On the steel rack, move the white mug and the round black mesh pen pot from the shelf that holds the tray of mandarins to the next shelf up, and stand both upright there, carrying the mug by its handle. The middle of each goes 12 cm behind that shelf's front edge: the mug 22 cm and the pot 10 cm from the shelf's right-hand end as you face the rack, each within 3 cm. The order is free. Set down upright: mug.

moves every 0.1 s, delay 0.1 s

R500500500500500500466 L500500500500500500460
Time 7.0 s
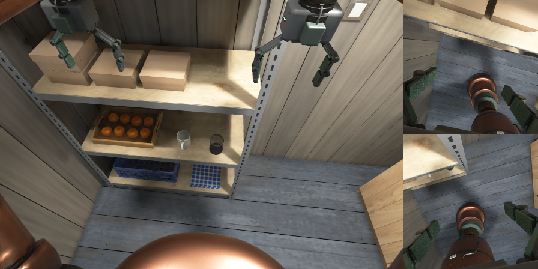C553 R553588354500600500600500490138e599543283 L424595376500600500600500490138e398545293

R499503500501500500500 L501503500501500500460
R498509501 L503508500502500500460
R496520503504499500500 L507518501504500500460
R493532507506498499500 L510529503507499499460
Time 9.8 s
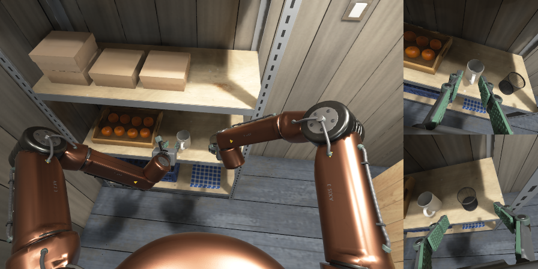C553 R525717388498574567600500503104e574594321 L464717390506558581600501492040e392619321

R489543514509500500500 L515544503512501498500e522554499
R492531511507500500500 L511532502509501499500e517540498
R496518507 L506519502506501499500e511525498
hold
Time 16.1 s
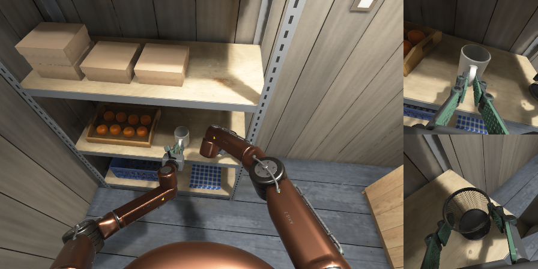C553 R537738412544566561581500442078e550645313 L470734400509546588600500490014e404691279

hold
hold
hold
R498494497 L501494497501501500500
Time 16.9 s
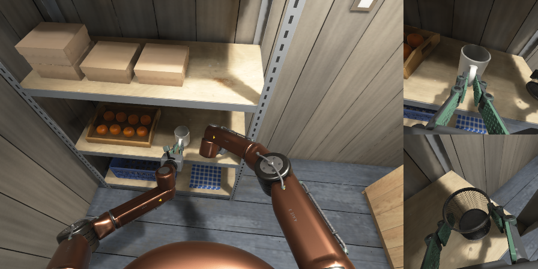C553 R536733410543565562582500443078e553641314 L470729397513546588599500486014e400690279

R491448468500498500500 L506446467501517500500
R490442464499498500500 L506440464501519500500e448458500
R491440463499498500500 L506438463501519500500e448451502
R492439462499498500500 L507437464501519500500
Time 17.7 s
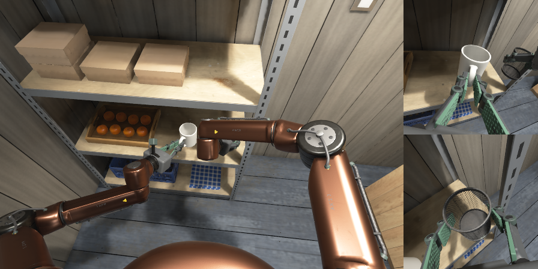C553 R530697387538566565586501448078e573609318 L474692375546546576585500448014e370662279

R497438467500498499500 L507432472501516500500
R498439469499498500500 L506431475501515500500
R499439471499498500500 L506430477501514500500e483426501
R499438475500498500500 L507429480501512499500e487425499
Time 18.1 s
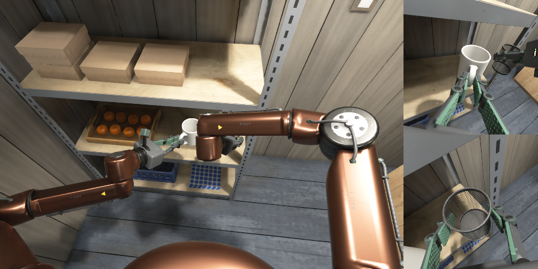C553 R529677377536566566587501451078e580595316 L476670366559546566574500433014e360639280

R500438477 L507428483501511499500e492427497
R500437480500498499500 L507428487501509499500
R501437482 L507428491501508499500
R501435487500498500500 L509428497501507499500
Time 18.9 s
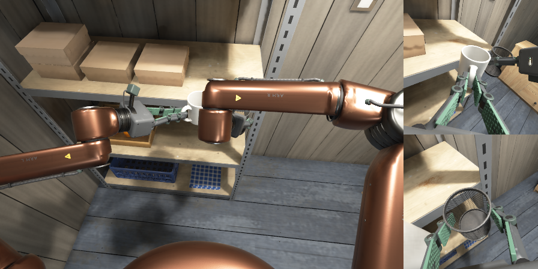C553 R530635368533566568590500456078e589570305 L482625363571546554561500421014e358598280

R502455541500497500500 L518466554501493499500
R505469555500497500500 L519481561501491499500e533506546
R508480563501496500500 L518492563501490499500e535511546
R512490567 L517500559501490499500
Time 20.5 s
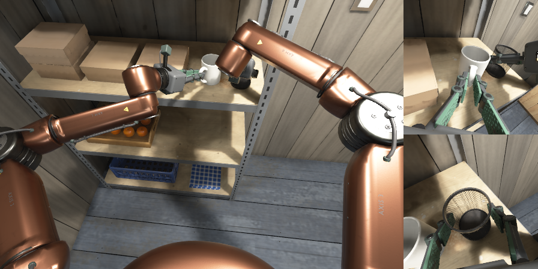C553 R539628417528566570593500463078e583579311 L496624406558544568576501435014e384609312

hold
hold
hold
R500501500500500500514 L500502500498501501522
hold
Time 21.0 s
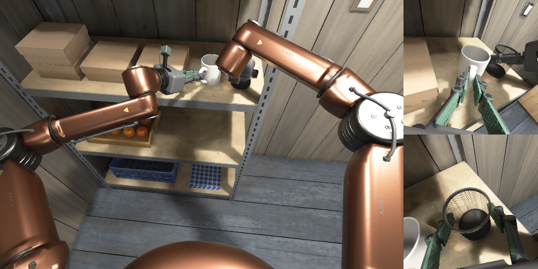C553 R539628417528566570593500463078e583579311 L496624406558544568576500435014e384610312

L501500501499500501500
hold
R500499499
L500499499
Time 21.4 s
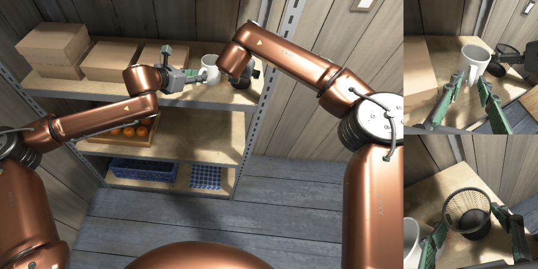C553 R539629417528566570593500463093e583579311 L496624406558545567576500435036e384609312

R499499497 L498499497
R497497492 L495497494
R494493482 L490495488
R489489472 L484492482e481490484
R485486460 L478490474
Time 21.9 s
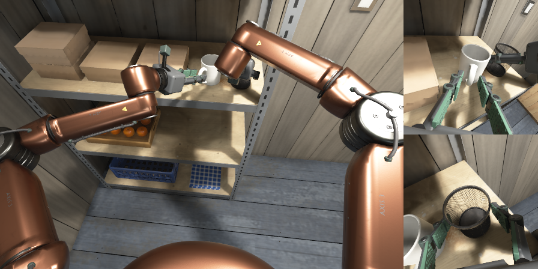C553 R538628415528566570593500463093e584578310 L495624405558545568576500435036e383608311

R480483451 L472487468
R478481447 L471486465
R480482449 L472487467
R483485458 L477489473
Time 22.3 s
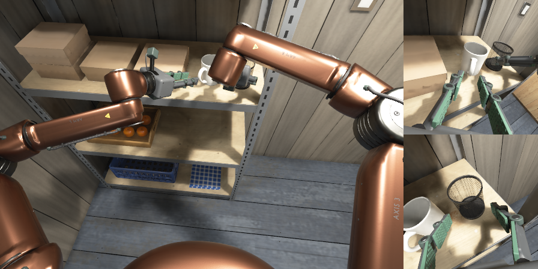C553 R532623401528565571593500463093e587572307 L486620396558545568576500435036e374604303

R489490470 L484492481
R493494482 L490495488
R497497490
hold
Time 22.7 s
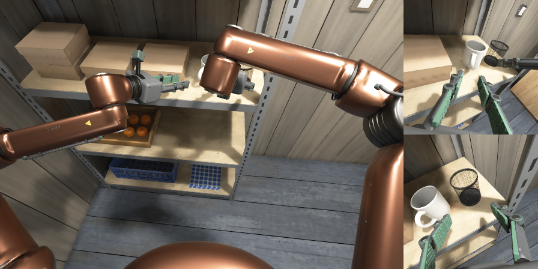C553 R528619389528565571593500463093e587567304 L480617388558545568576500435036e367601295

hold
hold
R500500500
hold
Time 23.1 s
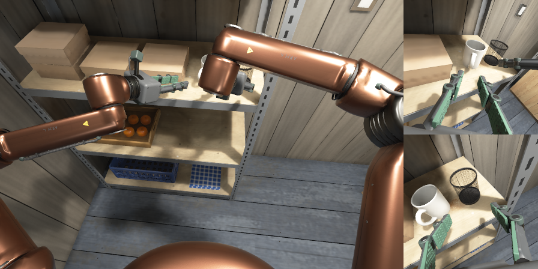C553 R527618388528566570593500463093e587567304 L479617387558545568576500435036e367600294

hold
hold
hold
hold
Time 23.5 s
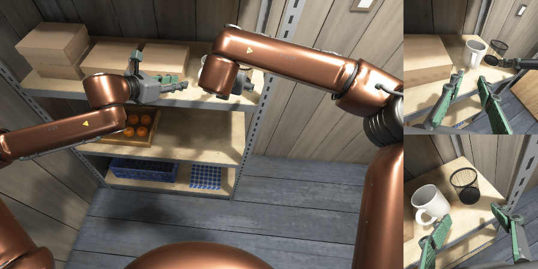C553 R527619388528566570593500463093e587567304 L479617387558546568576500435036e367600294

hold
hold
hold
hold
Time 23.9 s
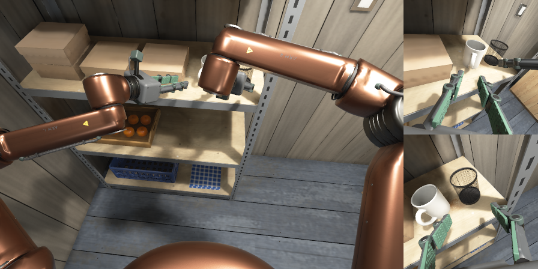C553 R527619388528566570593500463093e587567304 L479617387558546568576500435036e367600294

done
